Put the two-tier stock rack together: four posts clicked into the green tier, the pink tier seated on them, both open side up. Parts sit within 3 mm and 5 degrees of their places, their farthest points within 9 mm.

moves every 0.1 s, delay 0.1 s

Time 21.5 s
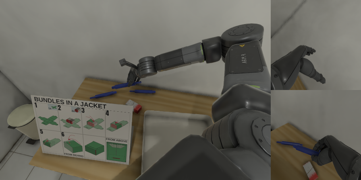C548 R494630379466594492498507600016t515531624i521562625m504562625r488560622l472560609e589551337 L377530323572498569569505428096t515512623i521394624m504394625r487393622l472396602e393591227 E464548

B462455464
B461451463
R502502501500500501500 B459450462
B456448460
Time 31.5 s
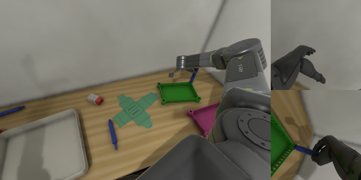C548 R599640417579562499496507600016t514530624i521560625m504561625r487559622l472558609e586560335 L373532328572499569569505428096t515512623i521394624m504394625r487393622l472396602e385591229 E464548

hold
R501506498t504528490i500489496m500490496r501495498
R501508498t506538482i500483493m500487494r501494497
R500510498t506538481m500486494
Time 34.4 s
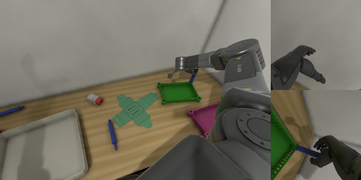C548 R597641416579562499496508600039t515520625i521574626m504574626r487574622l472577609e584561335 L373532327572499569569505428096t515512623i521394624m504394625r487393622l472396602e384591229 E464548

R470495490503504503500
R466497483504506505500
R463499476505508507500
R464502470506510508500e499496501
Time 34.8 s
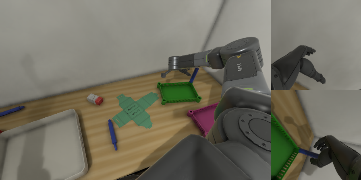C548 R586639413576565497500505600040t515520625i521574626m504574626r487575622l472577609e584560336 L373532327572499569569504428096t515512623i521394624m504394625r487393622l472396602e384591229 E464548

R464504465507511509500e499497501
R466505462507512509500e500498500
R467506460507513510500e498501501
R470506461506513510500
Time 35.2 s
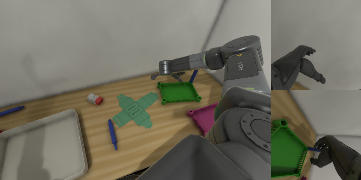C548 R571640400567574494514496599040t515520625i521574626m504574626r487575622l472577609e583559336 L373531327572499569569505428096t515512623i521394624m504394625r487393622l472396602e384591229 E464548

R473506465505512509500
R477505471503510507500
R482503479502508505500
R488502486501505503500
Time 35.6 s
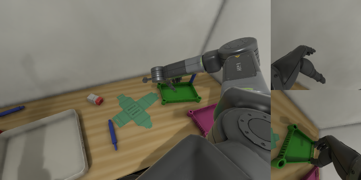C548 R559643386556582490531491595040t515520625i521574626m504574626r487575622l472577609e582560337 L373532328572499569569505428096t515512623i521394624m504394625r487393622l472396602e385591229 E464548

hold
hold
hold
hold
hold
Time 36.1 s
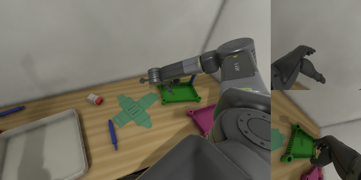C548 R556644383553584488535491593040t515520625i521574626m504574626r487575622l472577609e581561337 L373532328572499569569505428096t515512623i521394624m504394625r487393622l472396602e385591229 E464548

B501501501
B504506504
B508513509
B513519514
B517526518
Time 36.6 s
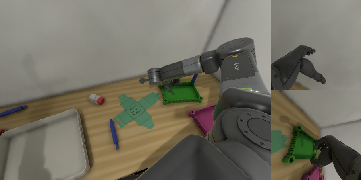C548 R555644383553584488535491593040t515520625i521574626m504574626r487575622l472577609e579561337 L372531327572500569569505428096t515512623i521394624m504394625r487393622l472396602e383591229 E464548

B521532522
B524538526
B528543530
B530547533
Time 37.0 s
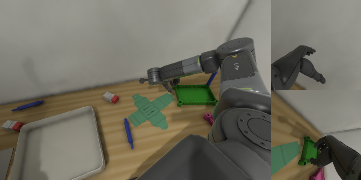C548 R555644383553584488535491593040t515520625i521574626m504574626r487575622l472577609e580561337 L372532327572499569569505428096t515512623i521394624m504394625r487393622l472396602e384591228 E464548

B532551536
B534555538
B536557539
B537559541
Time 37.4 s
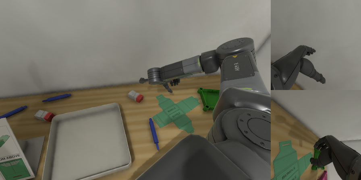C548 R556644383553584488535491593040t515520625i521574626m504574626r487575622l472577609e580561337 L372532327572499569569504428096t515512623i521394624m504394625r487393622l472396602e384591228 E464548

B538561543
B538562543
B537561542
R500500498 B537559541
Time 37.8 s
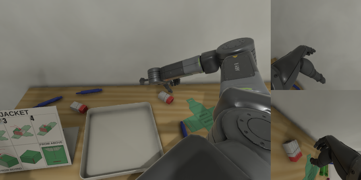C548 R556644382553584488535491593040t515520625i521574626m504574626r487575622l472577609e581561337 L373532327572499569569504428096t515512623i521394624m504394625r487393622l472396602e384591228 E464548

B537558541
B535555538
B532552535
B529547533
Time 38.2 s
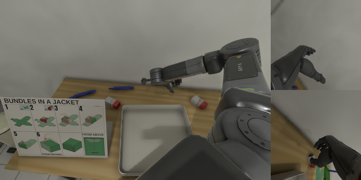C549 R562643381554583488535491593040t515520625i521574626m504574626r487575622l472577609e591560334 L377533326572499569569504428096t515512623i521394624m504394625r487393622l472396602e392591227 E464548

B527543530
B524538527
B522533523
B518525518
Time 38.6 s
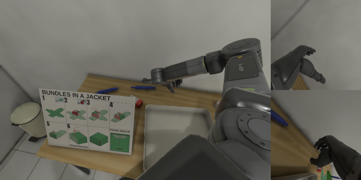C549 R561644380553584487535492593040t515520625i521574626m504574626r487575622l472577609e587559332 L377532326572499569569504428096t515512623i521394624m504394625r487393622l472396602e388590223 E464548

B513520514
B507513510
B503507506
hold
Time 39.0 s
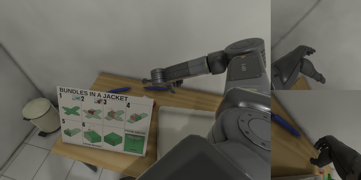C549 R561642378553584488535490593040t515520625i521574626m504574626r487575622l472577609e591558332 L377531322572499569569505428096t515512623i521394624m504394625r487393622l472396602e390591222 E464548

hold
hold
hold
hold
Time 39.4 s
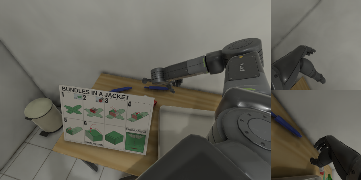C549 R561643380553584488535491593040t515520625i521574626m504574626r487575622l472577609e589559333 L377531326573499569569504428096t515512623i521394624m504394625r487393622l472396602e389590225 E464548

hold
hold
hold
hold
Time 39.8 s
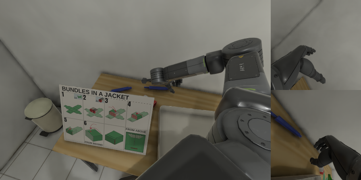C549 R560642380553584488535491593040t515520625i521574626m504574626r487575622l472577609e589559334 L377531325572499569569505428096t515512623i521394624m504394625r487393622l472396602e389590225 E464548

hold
R500501500 L503500499
R495504504500498500500
R488507511500495499500
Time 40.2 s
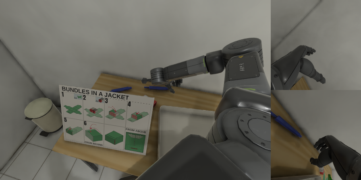C549 R560642380553584488535491593040t515520625i521574626m504574626r487575622l472577609e589559333 L377531325572499569569505428096t515512623i521394624m504394625r487393622l472396602e389590225 E464548

R481512519500492498500
R474516525500489497500
R470520530501488496500 L503500499
R469523531501487497500
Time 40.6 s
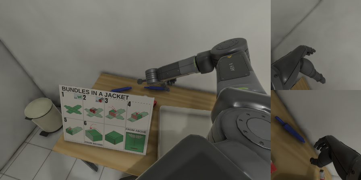C549 R553646388556582493525491596040t515520625i521574626m504574626r487575622l472577609e581561337 L377531325572499569569505428096t515512623i521394624m504394625r487393622l472396602e389590225 E464548

R473522529500489498500
R480520523500492498500
R489516515500495499500
R495513509
